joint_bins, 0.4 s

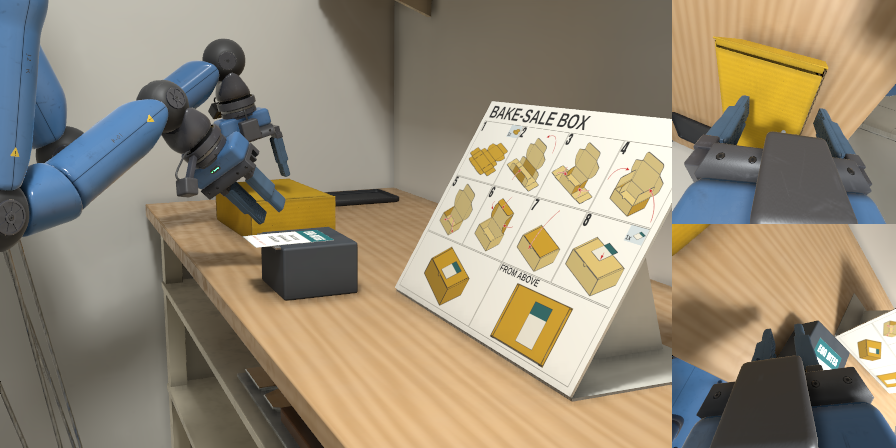R joints -27 -19 135 -24 -79 -21, 429 -137 961, 69 -9 -72, 48 -69 55, 30. L joints -14 14 111 -2 -111 -83, 530 108 968, 26 -4 -97, -96 11 -26, 94. Torso joints 705. Base. Camera -134 -1301 1196, 50 84 -20, 86 -51 -1

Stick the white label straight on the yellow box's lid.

91 81 136 61 162 151 81 128 128 128 128 128 128 255 128 128 128 128
